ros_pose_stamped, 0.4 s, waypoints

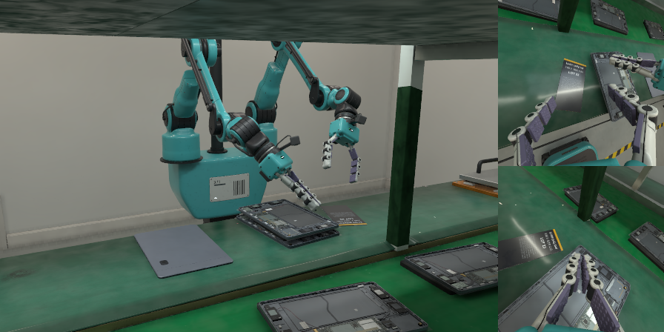R 786 -70 72, 60 45 -66, 60 -80 0, 3. L 692 91 111, 47 -43 -77, 0 -87 48, 100. Camera 1630 -668 403, -87 43 -22, 44 90 0
right_pose: {position: {x: 0.7860, y: -0.0703, z: 0.0718}, orientation: {x: -0.865, y: -0.289, z: -0.389, w: 0.130}}
right_gripper: {position: 0.0028}
left_pose: {position: {x: 0.6921, y: 0.0910, z: 0.1108}, orientation: {x: 0.940, y: 0.059, z: 0.234, w: 0.243}}
left_gripper: {position: 0.1000}

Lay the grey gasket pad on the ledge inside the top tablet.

right_pose: {position: {x: 0.6740, y: -0.0923, z: 0.0706}, orientation: {x: -0.892, y: -0.195, z: -0.398, w: 0.089}}
right_gripper: {position: 0.0001}
left_pose: {position: {x: 0.7025, y: 0.0870, z: 0.0930}, orientation: {x: 0.941, y: -0.065, z: 0.304, w: 0.138}}
